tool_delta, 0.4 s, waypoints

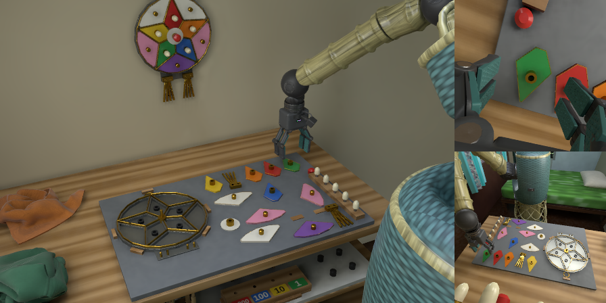R 192 771 1373, 0 100 -2, -90 -1 -44, 84. Camera 1626, -1 49 87, 100 3 0

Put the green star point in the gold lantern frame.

R495501537500500500457
